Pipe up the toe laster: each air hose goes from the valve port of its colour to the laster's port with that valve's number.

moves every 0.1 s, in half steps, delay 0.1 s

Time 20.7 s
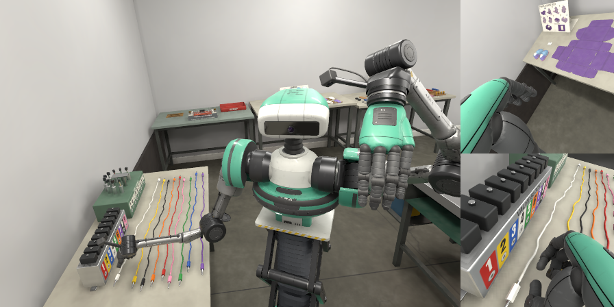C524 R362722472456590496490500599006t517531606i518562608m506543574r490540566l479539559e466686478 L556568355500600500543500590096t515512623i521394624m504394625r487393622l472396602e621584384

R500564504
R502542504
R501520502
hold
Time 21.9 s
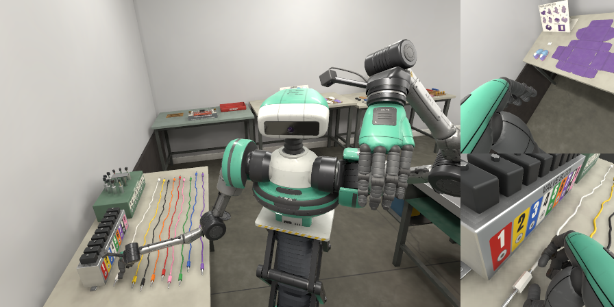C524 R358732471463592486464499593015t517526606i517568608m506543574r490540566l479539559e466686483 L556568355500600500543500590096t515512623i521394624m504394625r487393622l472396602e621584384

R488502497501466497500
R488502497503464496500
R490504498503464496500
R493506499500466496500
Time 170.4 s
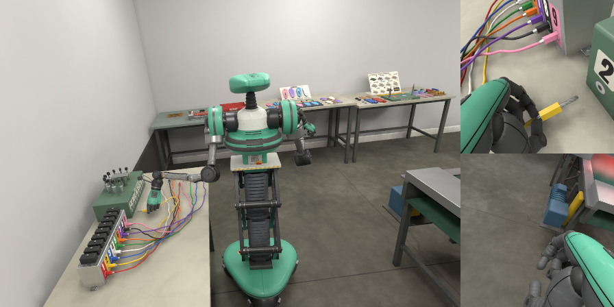C524 R626686713492594532599512491007t518531606i518563608m506543574r490540566l478539560e598690633 L358735590466594509493488599000t518459606i518442607m507454561r490456554l478457550e457684592

L477490502
L473490504
L477492502
L486494502
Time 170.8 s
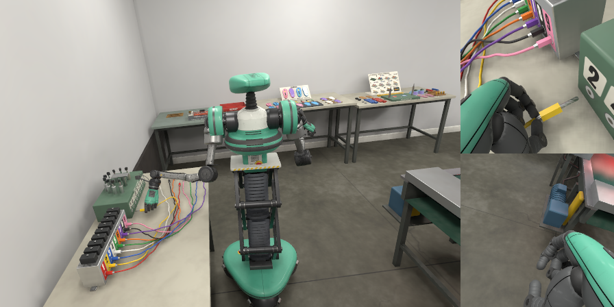C524 R626685713491594532599512491007t518531606i518563608m506543574r490540566l478539560e598690633 L353733590466594509493488599000t518459606i518442607m507454562r490457555l477458551e452683593

hold
hold
hold
L501494502
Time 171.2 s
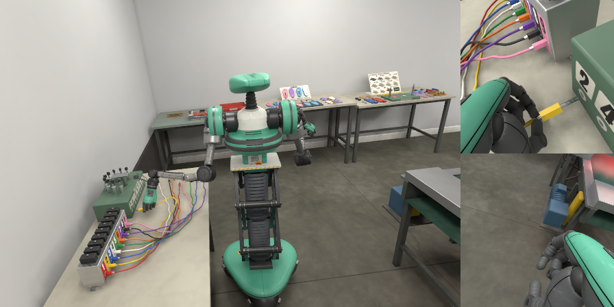C524 R626686713491594532599512491007t518531606i518563608m506543574r490540566l478539560e598690633 L352732591466594509493488599000t518459606i518442607m507454562r490457555l477458551e451683593

L501490502
L502492499
hold
L500498500
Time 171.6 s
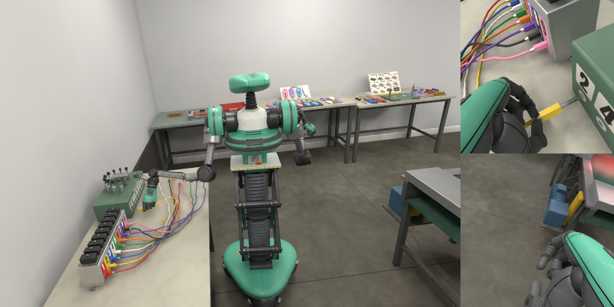C524 R626686713492594532599512491007t518531606i518563608m506543574r490540566l478539560e598690633 L352731591466594509493488599000t518459606i518442607m507454562r490457555l477458551e451683593

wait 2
L496500500
L493498499
L491498500
L488500499
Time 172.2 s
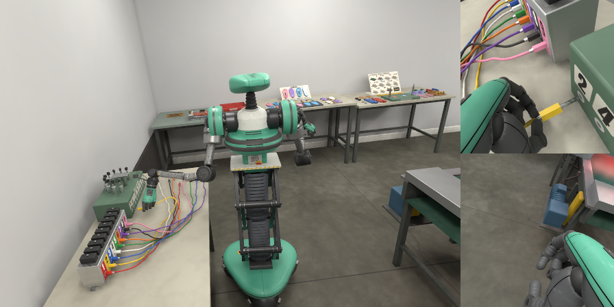C524 R626686713492594532599512491007t518531606i518563608m506543574r490540566l478539560e598690633 L351731591466594509493488599000t518459606i518442607m507454562r490457555l477458551e450683593

L487502495
L487504491
L490502494
hold
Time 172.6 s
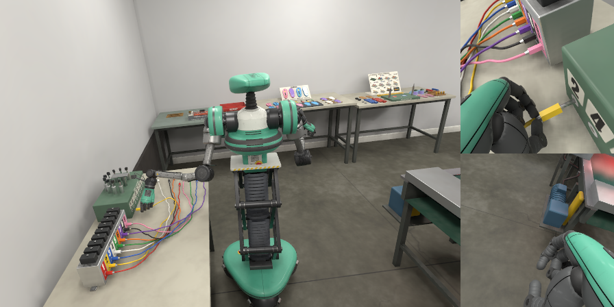C524 R626686713492594532599512491007t518531606i518563608m506543574r490540566l478539560e598690633 L349732590466594509493488599000t518459606i518442607m507454562r490457555l477458551e448683594

hold
Lt502486490i503515491l501500500
L497500499t502485490i503516491
L488500497t502484489i503516490
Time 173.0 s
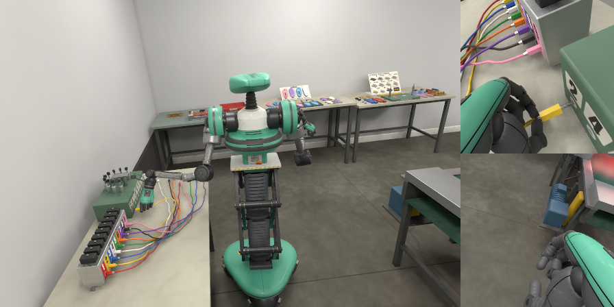C524 R626686713491594532599512491007t518531606i518563608m506543574r490540566l478539560e598690633 L348731590466594509493488599000t518459606i519442607m507454562r490457555l478458551e448683594

L475498499t502483488i503518489
L467496500t503480486i504520487
L466494503t504478483i505522484
L468492502t505476481i505524482
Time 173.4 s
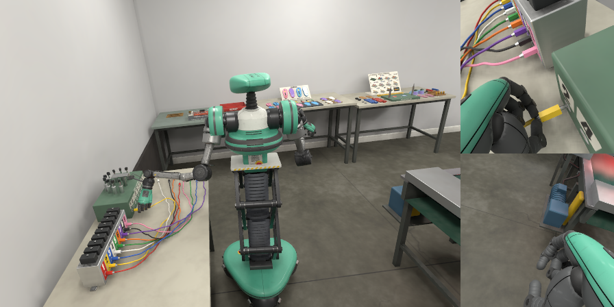C524 R626686713491594532599512492007t518531606i518563608m506543574r490540566l478539560e598690633 L345732589467594509493488599000t516458605i518442607m507454562r490457555l478458551e444682595

L466492503t506475479i506525481
L472494502
L478494504
L486496502
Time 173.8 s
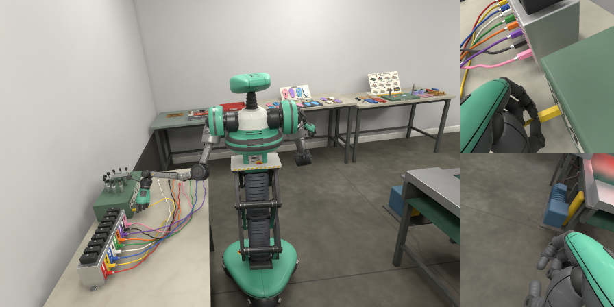C524 R626686713491594532599512492007t518531606i518563608m506543574r490540566l478539560e598690633 L343731589467594509492488599000t516458605i518442607m507454562r490457555l478458551e441681596

L491500500
L497502499
L504502500
Le505498491
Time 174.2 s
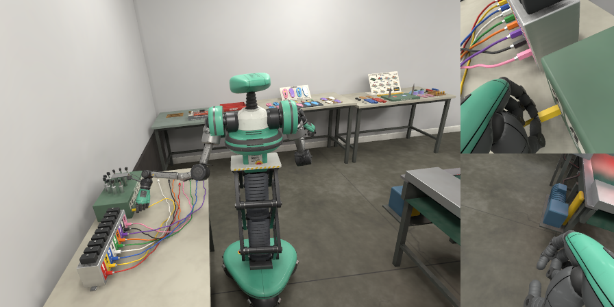C524 R626686713491594532599512491007t518531606i518563608m506543574r490540566l478539560e598690633 L343731589466594509493488599000t516458605i518442607m507454562r490457555l478458551e443682595

hold
L502500499500500500500
hold
Lt506475480m500501501
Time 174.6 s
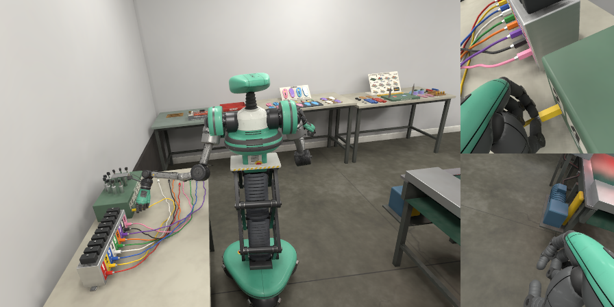C524 R626685713492594532599512491007t518531606i518563608m506543574r490540566l478539560e598690633 L343731589466594509493488599000t516458605i518442607m507455562r490457555l478458551e443681595

Lt504482486i504520487m500501503r500501502l500501501
Lt502498496i501507496m500502507r500502506l501502505
Lt501509502i499497500m500501506r500501506l500502506
Lt501511503i499495501m500502508r500502508l501502507
Lt500510502i499494501m500502504
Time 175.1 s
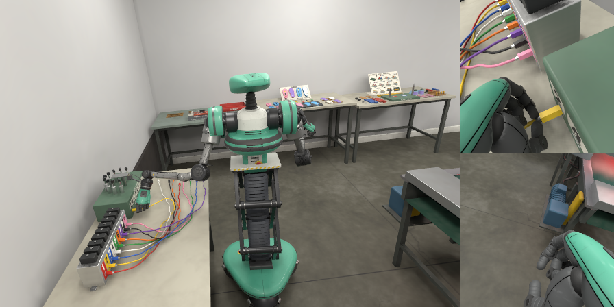C524 R626685713492594532599512492007t518531606i518563608m506543574r490540566l478539560e598690633 L343732589466594509493488599001t518465606i518440607m507457570r490459562l478460557e443681594

Lt500505500m500501503
Lt500501499i500499500m500499502l500500501
L501496502t500499499
L503480505i500501500
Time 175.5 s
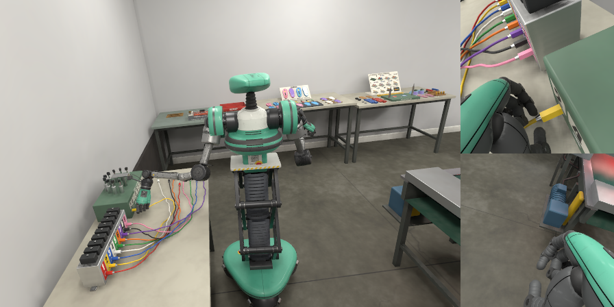C524 R626685713492594532599512491007t518531606i518563608m506543574r490540566l478539560e598690633 L344731589466594509493488599008t518470606i518437608m507457573r490460566l479461559e443681594

L505462511500502500500t500499500
L507452523500516500500
L507452539498534501500
L506460550499546503500
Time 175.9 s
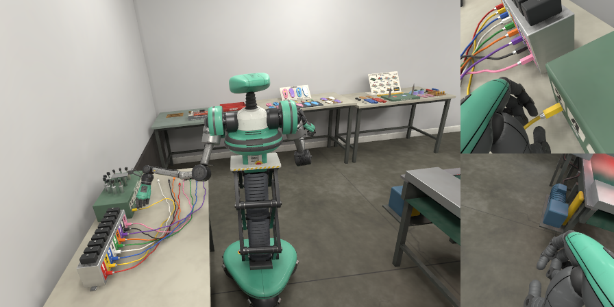C524 R626685713492594532599512491007t518531606i518563608m506543574r490540566l478539560e598690633 L345722594467593512506489599007t518469606i518437608m507457574r490460566l479461559e446681592

L503470558499550503500e524490471
L503476572497552504500e517488474
L504480582497554504500e511490481
L505486593499554503500e503494488
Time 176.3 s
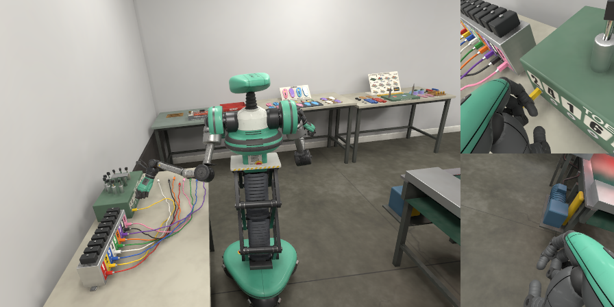C524 R626685713492594532599512491007t518531606i518563608m506543574r490540566l478539560e598690633 L346716610471593523544492590007t518469606i518437608m507457574r490460566l479461559e450679587

L504492602499552503500e495494494
L504496611499552503500e487496500
L503500618499552503500e478496504
L505508622499552503500e471498509
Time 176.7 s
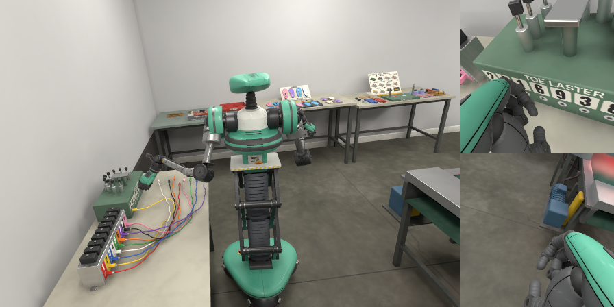C524 R626686713491594532599512491007t518531606i518563608m506543574r490540566l478539560e598690633 L348715634480593530575494566007t518469606i518437608m507457574r490460566l479461559e446678587

L505512622499554503500e468496516
L504518620499554503500e463496520
L505524617499552503500e459494522
L505532608499552503500e458494523
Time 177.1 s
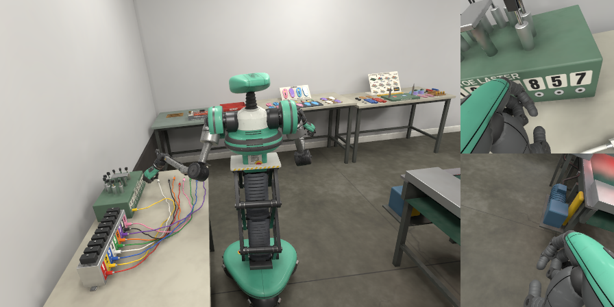C524 R626686713492594532599512491007t518531606i518563608m506543574r490540566l478539560e598690633 L349719661491594534595497531007t518469606i518437608m507457574r490460566l479461559e438677591

L505536598499552503500e458490523
L502542579499550503500e459486517
L502542559499546503500
L501542535501530502500
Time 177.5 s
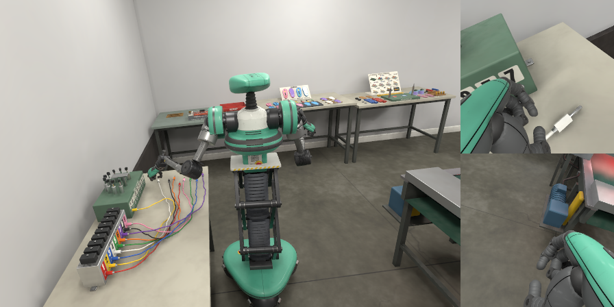C524 R626686713491594532599512491007t518531606i518563608m506543574r490540566l478539560e598690633 L351728679502594534600500494007t518469606i518437608m507457574r490460566l479461559e429674595

L499536516501512502500
L500520504
hold
L500500500
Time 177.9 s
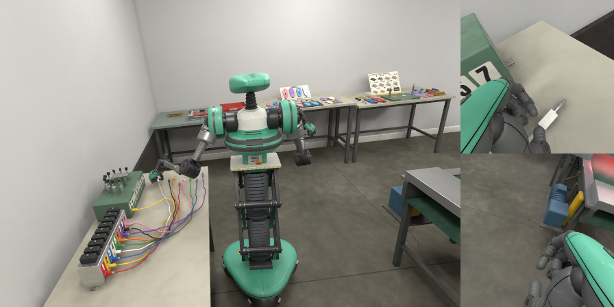C524 R626686713491594532599512491007t518531606i518563608m506543574r490540566l478539560e598690633 L351733681504594534599500488007t518469606i518437608m507457574r490460566l479461559e428675597

hold
L500500500500498500500
L501502497500490500500
L500506496500480500500
L500508496500472500500
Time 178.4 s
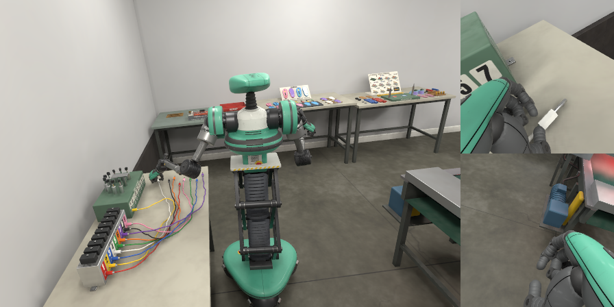C524 R626685713492594532599512491007t518531606i518563608m506543574r490540566l478539560e598690633 L351733681502594534600500494007t518469606i518437608m507457574r490460566l479461559e431677598

L502508495500470500500
L502508495500468500500
L501510497500468500500
L502512499500470500500e514518529
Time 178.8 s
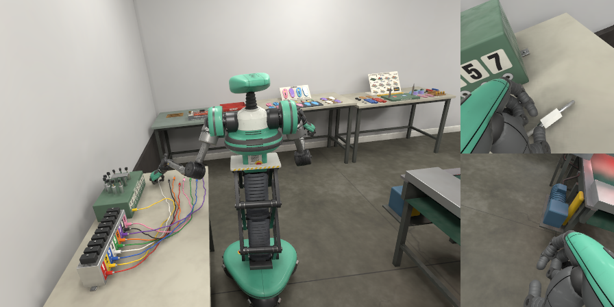C524 R626686713492594532599512491007t518531606i518563608m506543574r490540566l478539560e598690633 L350735680494594534599500517007t518469606i518437608m507457574r490460566l479461559e436683604

L502512499498472501500
L501516497498484501500
L502516499
L499510498
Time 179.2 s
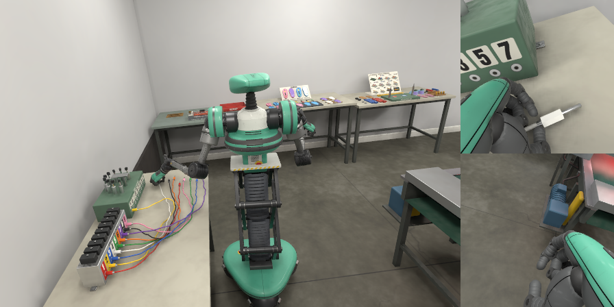C524 R626686713491594532599512491007t518531606i518563608m506543574r490540566l478539560e598690633 L350738679488594533595500533006t518469606i518437608m507457574r490460566l479461559e438685608

L499510498499500498500
hold
hold
L500508496
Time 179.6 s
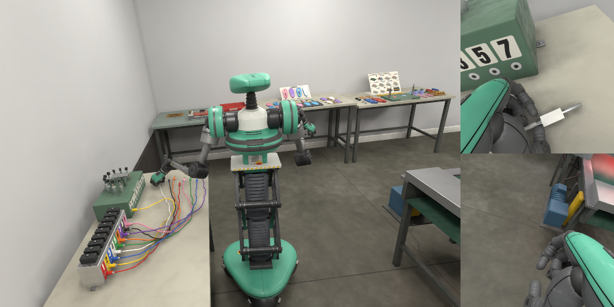C524 R626686713491594532599512491007t518531606i518563608m506543574r490540566l478539560e598690633 L350738679489594532595500533006t518469606i518438607m507457574r490460566l479461559e438685608

L501508493t499500501
Li500499501
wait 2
Lt499496501i500504501
hold
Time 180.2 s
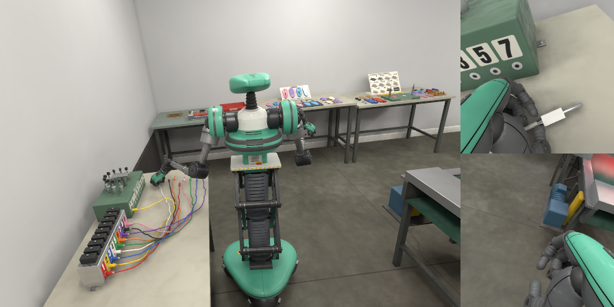C524 R626686713491594532599512491007t518531606i518563608m506543574r490540566l478539560e598690633 L350738679489594533595500533006t518468606i518438607m507457574r490460566l479461559e438685608

Lt499496500i500504500
Li500505500
Lt499498500
Li500504500
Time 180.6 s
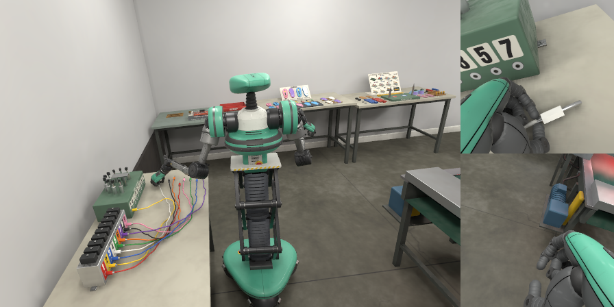C524 R626686713491594532599512492007t518531606i518563608m506543574r490540566l478539560e598690633 L350738678489594532594500533000t518464606i519443607m507457574r490460566l479461559e438685608

Lt500497498i501505498
Lt501485491i503515491m500500498r500500498l500500498
Lt503476482i505523482m500500497r500500497l501500497
Lt504474480i506524480m500500497
